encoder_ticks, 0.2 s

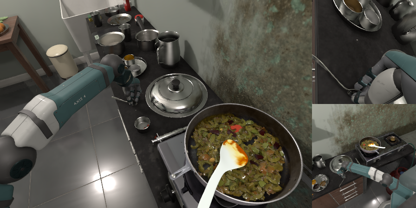R joints -83 59 38 59 -5, 130 727 18, 3 -23 -97, 4 97 -23, 6, tips 15 30 125, 21 51 126, 4 53 125. Torso joints 477. Camera 482 286 589, -32 58 -74, 92 38 -10
1098,2721,2478,2722,1993,6,15,30,125,21,51,126,4,53,125,477

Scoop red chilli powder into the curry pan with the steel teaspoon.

1098,2723,2474,2723,1993,52,15,10,125,21,78,125,4,76,126,477
